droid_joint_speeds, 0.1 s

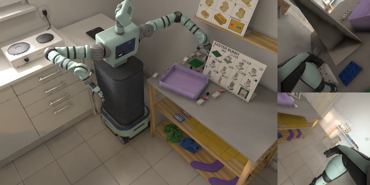R joints 105 134 -92 132 114 -58 26, 378 -419 212, 0 0 -100, 99 17 0, 81, tips 13 -10 103, 18 89 104, 3 90 105. L joints 35 98 -47 83 106 -33 16, 510 584 52, 1 1 -100, -99 -14 -1, 59, tips 13 -4 105, 18 -76 106, 3 -76 106. Torso joints 178. Base. Camera 1415 -873 1298, -57 43 -70, 64 77 -5

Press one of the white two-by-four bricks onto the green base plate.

[0.00, -0.02, 0.00, -0.01, -0.01, 0.00, 0.00, 0.00, 0.000, 0.000, 0.000, 0.000, 0.000, 0.000, 0.000, 0.000, 0.000, -0.82, 0.92, -0.09, 0.95, 1.33, 1.07, -1.60, 0.45, 0.000, 0.000, 0.000, 0.000, 0.000, 0.000, 0.000, 0.000, 0.000, 0.000, 0.000, 0.000, 0.00]
